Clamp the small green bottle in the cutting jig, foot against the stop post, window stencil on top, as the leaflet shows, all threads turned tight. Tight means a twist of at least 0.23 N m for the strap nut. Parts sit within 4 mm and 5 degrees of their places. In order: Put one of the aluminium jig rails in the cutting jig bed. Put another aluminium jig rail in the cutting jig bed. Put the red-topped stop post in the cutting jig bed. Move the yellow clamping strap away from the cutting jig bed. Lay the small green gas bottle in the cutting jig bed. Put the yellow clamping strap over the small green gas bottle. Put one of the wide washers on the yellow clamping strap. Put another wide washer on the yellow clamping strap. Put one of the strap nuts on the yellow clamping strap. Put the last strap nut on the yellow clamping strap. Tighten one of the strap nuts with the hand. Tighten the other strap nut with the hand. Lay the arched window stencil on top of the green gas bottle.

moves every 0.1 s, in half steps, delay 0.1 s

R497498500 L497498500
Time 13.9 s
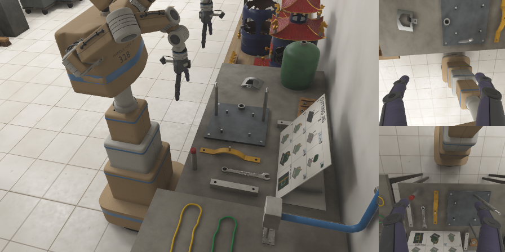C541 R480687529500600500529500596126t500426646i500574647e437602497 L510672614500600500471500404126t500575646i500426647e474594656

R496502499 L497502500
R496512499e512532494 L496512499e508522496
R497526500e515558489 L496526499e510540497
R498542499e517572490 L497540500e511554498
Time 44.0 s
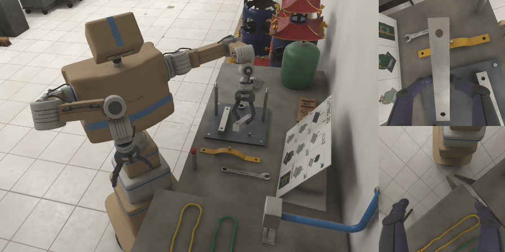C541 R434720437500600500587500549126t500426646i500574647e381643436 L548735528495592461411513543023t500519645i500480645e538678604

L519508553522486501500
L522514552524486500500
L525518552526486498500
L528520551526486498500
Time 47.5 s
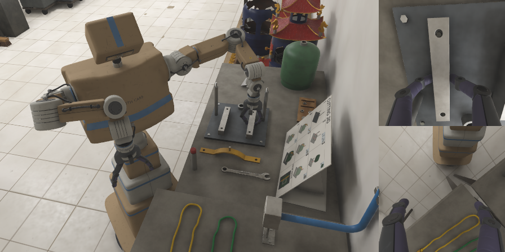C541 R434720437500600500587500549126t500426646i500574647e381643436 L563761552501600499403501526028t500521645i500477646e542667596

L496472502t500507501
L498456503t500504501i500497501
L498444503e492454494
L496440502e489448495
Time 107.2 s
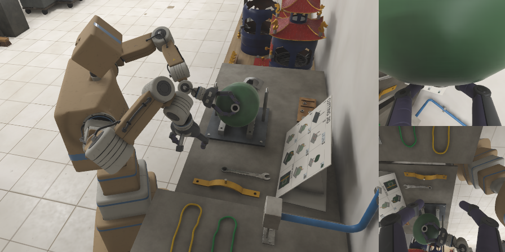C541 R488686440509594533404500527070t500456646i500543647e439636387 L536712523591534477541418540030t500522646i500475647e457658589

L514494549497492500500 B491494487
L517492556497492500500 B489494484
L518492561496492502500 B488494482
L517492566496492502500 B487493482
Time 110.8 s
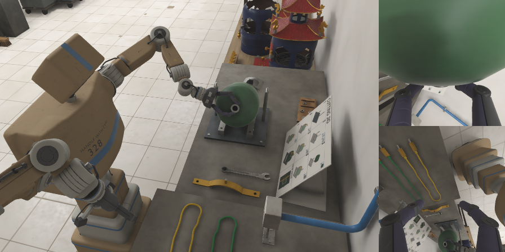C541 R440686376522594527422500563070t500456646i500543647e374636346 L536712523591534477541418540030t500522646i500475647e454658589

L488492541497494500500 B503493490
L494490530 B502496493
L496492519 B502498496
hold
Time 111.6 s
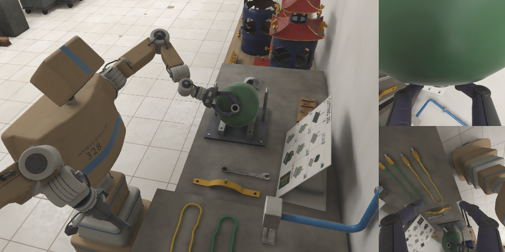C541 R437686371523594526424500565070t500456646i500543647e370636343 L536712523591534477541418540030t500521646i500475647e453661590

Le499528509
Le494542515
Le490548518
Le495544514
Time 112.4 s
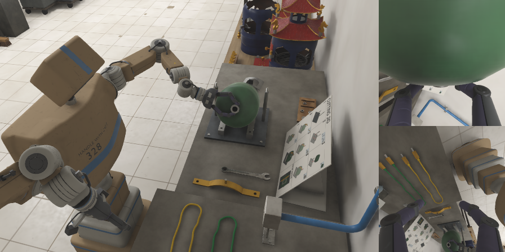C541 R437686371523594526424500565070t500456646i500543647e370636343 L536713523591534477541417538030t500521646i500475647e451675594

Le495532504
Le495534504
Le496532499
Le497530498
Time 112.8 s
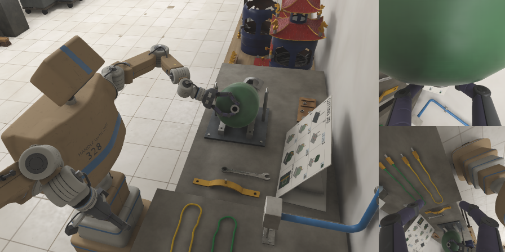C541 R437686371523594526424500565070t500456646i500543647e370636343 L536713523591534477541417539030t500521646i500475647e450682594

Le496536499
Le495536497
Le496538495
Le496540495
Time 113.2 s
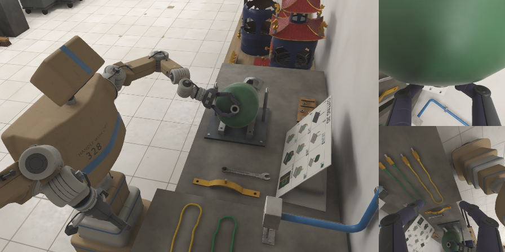C541 R437686371523594526424500565070t500456646i500543647e370636343 L536713523591534477541417539030t500521646i500475647e449689594

L499494504e496548488
L497508493510496497500e507546480
L492526480523494492500e512550469
L491538471526496491500e512544469
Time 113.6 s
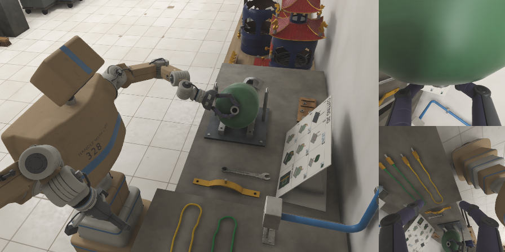C541 R437686371523594526424500565070t500456646i500543647e370636343 L535715521592534480539414534030t500521646i500475646e449698592

L492540473525498493500
L492540477525498493500
L492542480526498491500t500476490i500547470
L494548488529498491500
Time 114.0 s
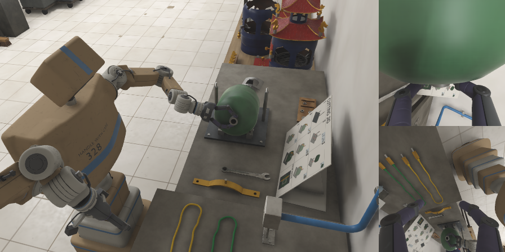C541 R437686371523594526424500565070t500456646i500543647e370636343 L534724514594532487534408518030t500521646i500475646e452706585

L496552495531498490500
L499550509530496492500
L502542518527498492500
L507524539516496494500
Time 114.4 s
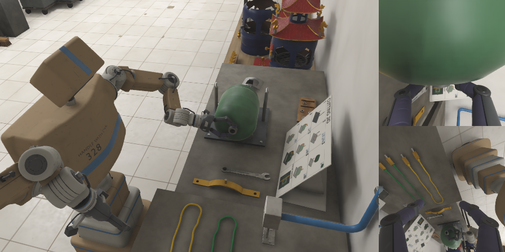C541 R437686370523594526424500565070t500456646i500543647e370636343 L533736512596528493528404497030t500522646i500475646e459710574

L509504553
L512498560t500473488
L510496559
L509496553
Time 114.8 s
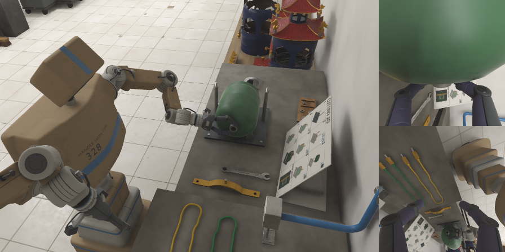C541 R437686371523594526424500565070t500456646i500543647e370636343 L535738520596526495526404493030t500524646i500477645e457709578

L507496539t500471488i500543473
L504496532
L504496529t500468484i500540479
L502494518
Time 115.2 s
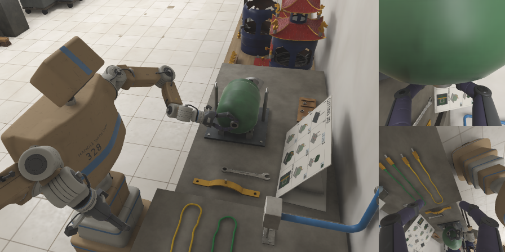C541 R437686370523594526424500565070t500456646i500543647e370636343 L537738525596527494526404492030t500524646i500478644e454706584

L498494506
L498496503
hold
hold
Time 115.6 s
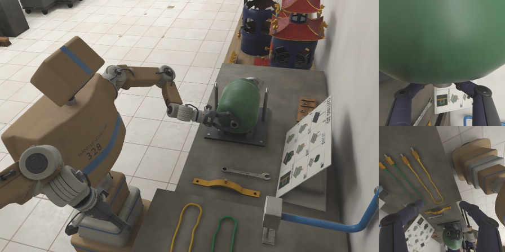C541 R437686371523594526424500565070t500456646i500543647e370636343 L537738525596527495527404493030t500524646i500478645e454706584

L497496505500500500500t500474489i500535485
Lt500490497i500514496
Lt500501500i500499500
Lt500503500i500498500
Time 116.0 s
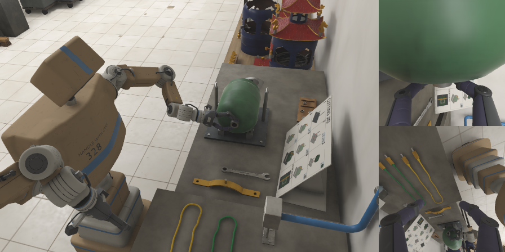C541 R437686371523594526424500565070t500456646i500543647e370636343 L537738525596528495527404492031t500525646i500477645e454706584

Lt500504500i500496500
Lt500510500i500489501
L497494493t500511499i500487501
L494494484t500510499i500487501
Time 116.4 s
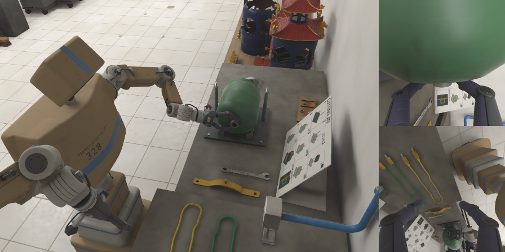C541 R437686371523594526424500565070t500456646i500543647e370636343 L536738525596528495527404492045t500532646i500470646e454706584

L492494477t500504500i500495501
L491490474t500499500i500501500
L489470480t500497500i500504500
L485446490t500497500i500503500
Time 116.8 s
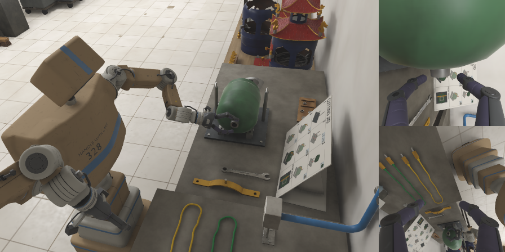C541 R437686371523594526424500565070t500456646i500543647e370636343 L535737520596528495527404493058t500537646i500463646e456708580

L482430497
L484430499
L490452500
L494478501
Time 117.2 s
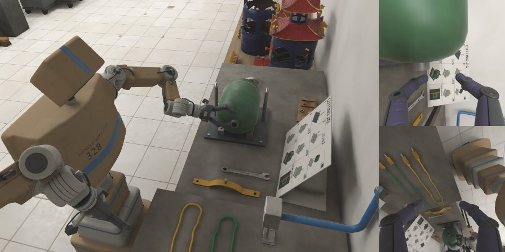C541 R437686371523594526424500565070t500456646i500543647e370636343 L532724519596527495527404493053t500535646i500465646e457704581

hold
L497498500
R504502505 L494498498501504498500
R531526522502498504500 L470498484509528491500t500493499i500510498
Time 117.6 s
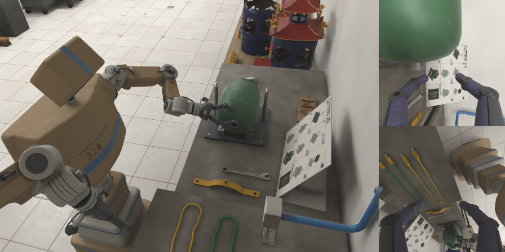C541 R437686371523594526424500565070t500456646i500543647e370636343 L532723520596527495527404493053t500535646i500465646e457703581

R558552543501498508500 L443498467516554484500t500497500i500503500
R554556555487502518500 L434504458518568488500t500491499i500513498
R534546553474504523500 L436508455517572497500t500501501i500498501e447424568
R515526535477504516500 L444512451521566515500e469420544
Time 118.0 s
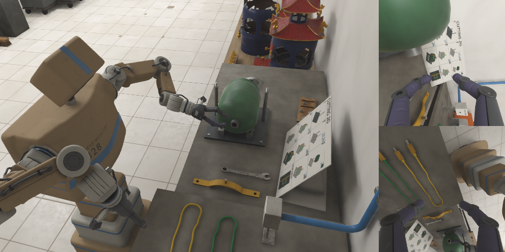C541 R447696379513597521425496566070t500456646i500543647e382634346 L523722512590522463513404474038t500528645i500474645e449698592

L455514449528554530500e497430518
L468516451533538540500
R496500495 L479518453539526549500
L492522460544514553500
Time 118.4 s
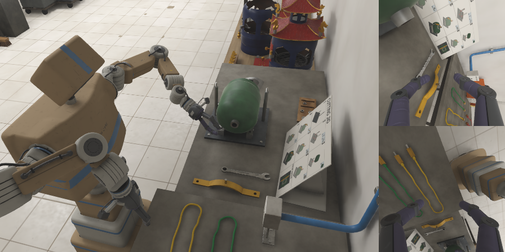C541 R448698382509599514426497567070t500456646i500543647e390630352 L514727501567547442519414452046t500532646i500469647e448684596

L502526470547504555500
L504524476543500550500
L502510487528498530500
hold
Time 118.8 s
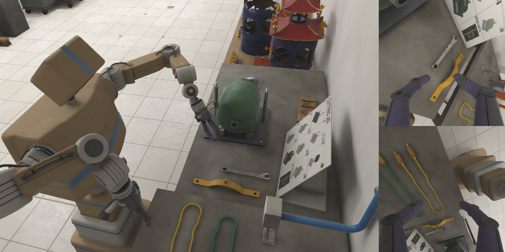C541 R449699382509599514426497567070t500456646i500543647e390631352 L514733495542581459542443430046t500532646i500469647e466674577

L494496501502500501500
hold
hold
hold
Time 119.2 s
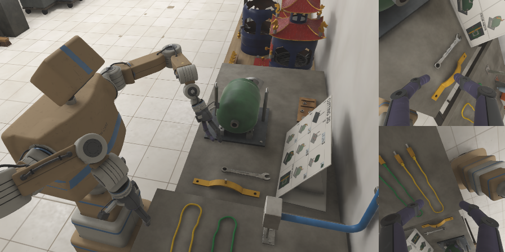C541 R448698382509599514426498567070t500456646i500543647e390631352 L514733495541583461543445429046t500532646i500469647e468672573

R498498496 L501500498
hold
hold
hold
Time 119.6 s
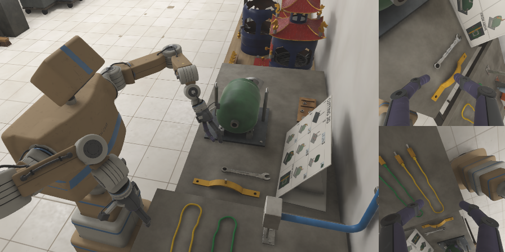C541 R448699381509599514426497567070t500456646i500543647e390631352 L514733495541583461543445429046t500532646i500469647e468672573

B500501498
B499505493
B497511484
B495518474
B494525464
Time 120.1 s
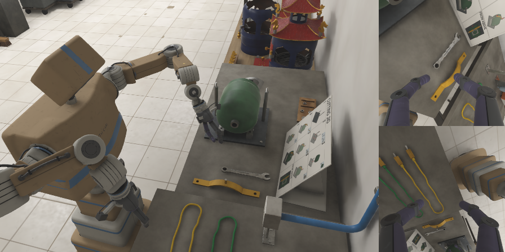C541 R446699381509599514427497568070t500456646i500543647e387631354 L515733494540583460542445428046t500532646i500469647e470672573

B493532456
B492537448
B491542440
B490546434
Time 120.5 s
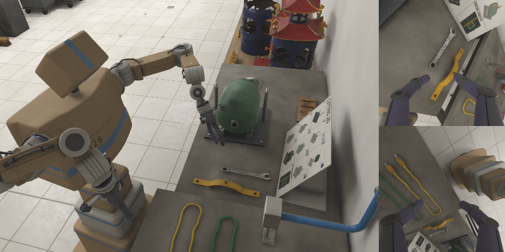C541 R435699387511599513436497577070t500456646i500543647e374631367 L517733490535583455532445423046t500532646i500469647e483672574

B489551428
B489556422
L499498504 B489557420
B489560416
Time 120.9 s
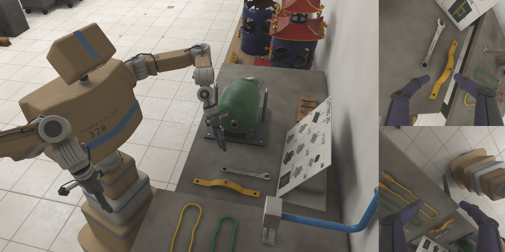C541 R419699398513599510453497588070t500456646i500543647e354631391 L520733483525583449516445418046t500532646i500469647e504672572

B488561414
B488560415
B488560416
B489558419
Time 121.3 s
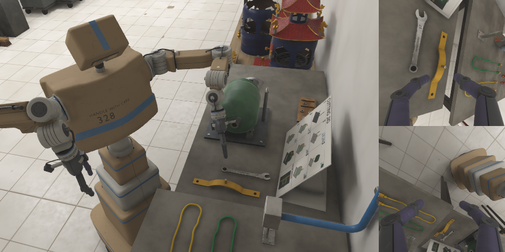C541 R403699416515599506476497597070t500456646i500543647e339631424 L522733473512583445496445417046t500532646i500469647e527672563

B490555422
B490552427
B490547434
B491542440
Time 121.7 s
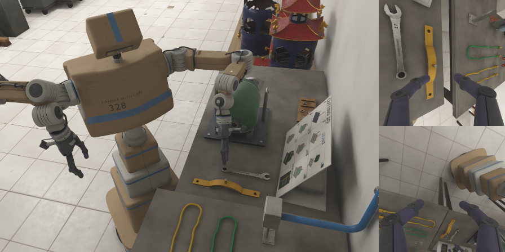C541 R393699435516599503499497600070t500456646i500543647e332631458 L521734464499583444477445420046t500532646i500469647e547672550

B492537448
B493531456
B494525464
B496518474
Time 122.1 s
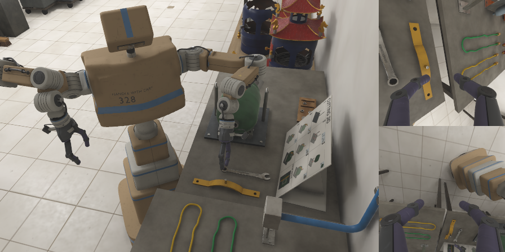C541 R389698450517599500514498599070t500456646i500543647e332631482 L520734458490583445465445424046t500532646i500469647e559672539

B497512483
hold
hold
hold
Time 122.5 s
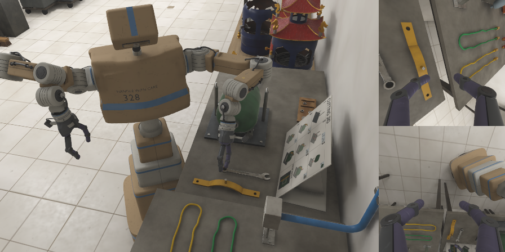C541 R388698455516599499520498598070t500456646i500543647e332631490 L519734456487583445460445427046t500532646i500469647e562672535

hold
hold
R476474517502502511500e520466524 L503512500522496496500
R450450529506504523500e537436548 L502526497543492494500
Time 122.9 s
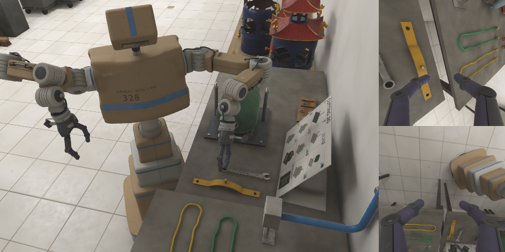C541 R387699455517599499520497598070t500456646i500543647e332631490 L519733456487583445460445426046t500532646i500469647e562672535

R439436528506506526500e544434555 L502532497555490492500e421464408
R441440522505506521500e545444551 L506536499556488490500e405460409
R461460514504504512500e532464535 L512538501556486490500e387466411
R483484507 L512534504549486490500e375484417
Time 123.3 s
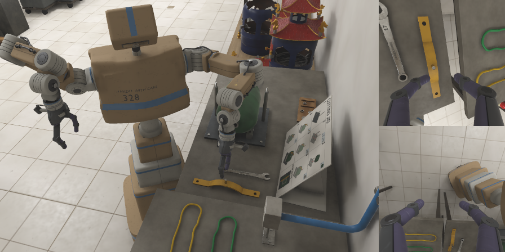C541 R376688460501600502523497597070t500456646i500543647e339618501 L520741456494597477464477410046t500532646i500469647e548666519

L507518500530490492500e409496446
hold
hold
hold
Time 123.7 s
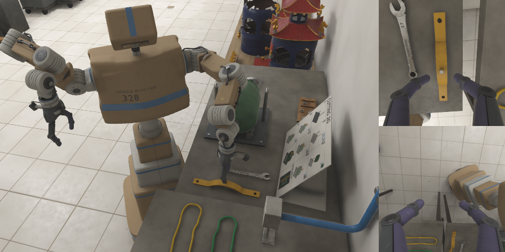C541 R373686460499600503524497597070t500456646i500543647e340617503 L522746456500600500469500405046t500532646i500469647e531663508

hold
hold
R500498503 L499498504
L501498506
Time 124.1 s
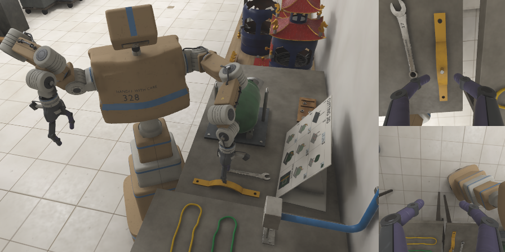C541 R374686460499600503524497597070t500456646i500543647e340617503 L522746456500600500470500405046t500532646i500469647e531663508

hold
hold
hold
L498520503
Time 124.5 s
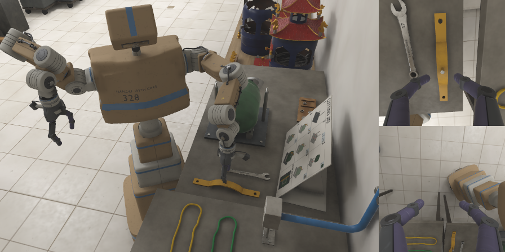C541 R374686460499600503524497597070t500456646i500543647e340617503 L522746457500600500470500405046t500532646i500469647e532663508

R500498503 L498544503e493522493
L499552502e491526491
L500546503
L499536504
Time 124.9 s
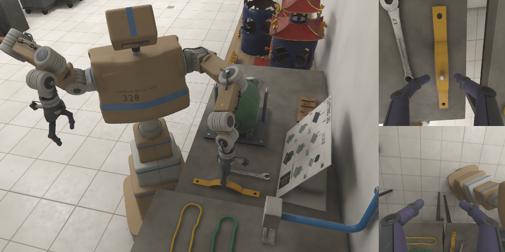C541 R374686460499600503524497597070t500456646i500543647e341617503 L522755456500600500470500405046t500532646i500469647e531666507

L500524503
L500512503
hold
hold
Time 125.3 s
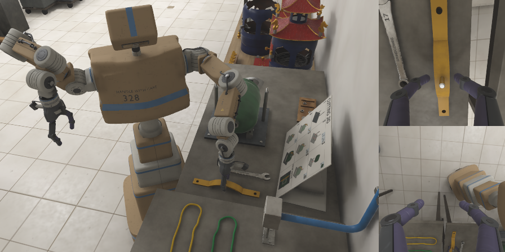C541 R374686460499600503524497597070t500456646i500543647e341617503 L522760457500600500470500405046t500532646i500469647e531670507

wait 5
Lt500494500i500505500
hold
Lt500494500i500505500
Lt500494500i500505500
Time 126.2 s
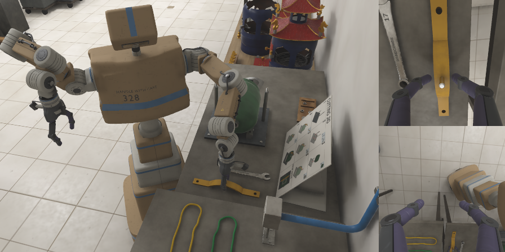C541 R374686460499600503524497597070t500456646i500543647e341617503 L522760456500600500470500405037t500527646i500473647e531670507

Lt500494500i500505500
Lt500494500i500505500
Lt500499499i500505500
L501496506t500500499i500501500
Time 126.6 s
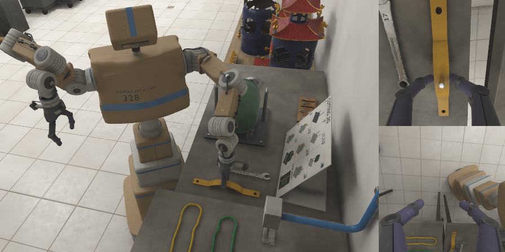C541 R374686460499600503524497597070t500456646i500543647e341617503 L522760456500600500470500405028t500522647i500477647e531670507

Lt500489496i500512496
Lt500479493i500524490
Lt500473489i500533484
Lt500476489
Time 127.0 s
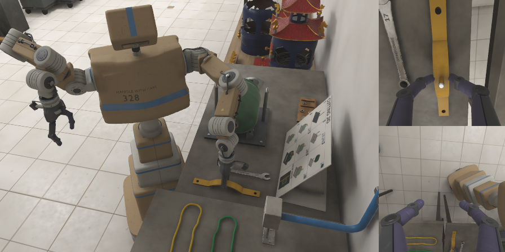C541 R374686460499600503524497597070t500456646i500543647e341617503 L522760457500600500470500405024t500519646i500479646e531670507

L499494504t500476489i500534483
L499486504
L500468503
L500446503
L499442504
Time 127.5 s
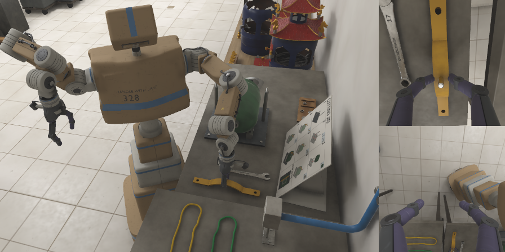C541 R374686460499600503524497597070t500456646i500543647e341617503 L522758457500600500470500405024t500519646i500479646e531669507

L498464503
hold
hold
hold
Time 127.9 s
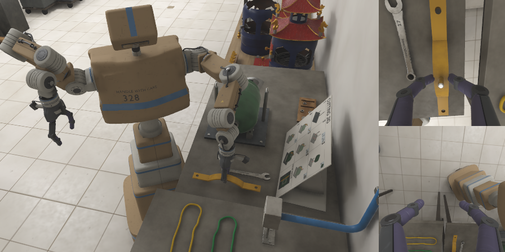C541 R374686460499600503524497597070t500456646i500543647e341617503 L522751457500600500470500405024t500519646i500479646e531664508

hold
L491446520500500503500e505456513
L481396538499502504500e514418529
L476370549499502504500e510398541
